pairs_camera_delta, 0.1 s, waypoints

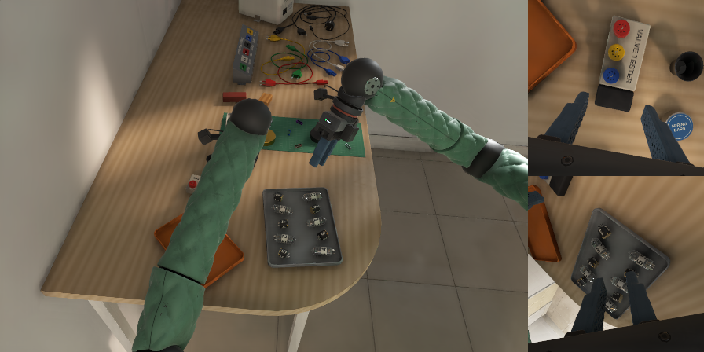R 129 -37 908, -39 82 42, 58 -14 80, 25. L -87 6 951, -29 59 76, 21 -73 65, 62. Camera 781, 3 -66 -75

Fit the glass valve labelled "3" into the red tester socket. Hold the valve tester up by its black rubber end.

R: position x=-33 y=+36 z=+3 rotation rx=+13.6 ry=-5.6 rz=-8.4 | L: position x=+1 y=-1 z=-1 rotation rx=+0.4 ry=+0.1 rz=-0.1
